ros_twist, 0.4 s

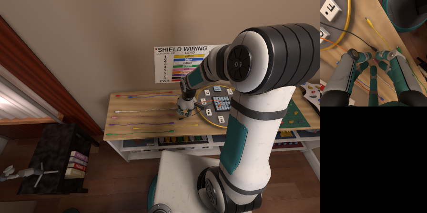R 458 120 134, 3 -7 -100, -17 98 -8, 25, tips 0 -21 146, 20 -6 146, 12 17 146, -12 16 146, -20 -7 146. Base. Camera 10 199 864, 53 9 -85, 16 -99 0

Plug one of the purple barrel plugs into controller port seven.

twist: {linear: {x: -0.076, y: 0.189, z: -0.120}, angular: {x: -0.26, y: -0.01, z: 0.06}}
gripper: {position: 0.026}
thumb: {thumb_x: 0.000, thumb_y: 0.000, thumb_z: 0.000}
index: {index_x: 0.000, index_y: 0.000, index_z: 0.000}
middle: {middle_x: 0.000, middle_y: 0.000, middle_z: 0.000}
ring: {ring_x: 0.000, ring_y: 0.000, ring_z: 0.000}
little: {little_x: 0.000, little_y: 0.000, little_z: 0.000}
cmd_vel: {linear: {x: 0.000, y: 0.000}, angular: {z: 0.000}}
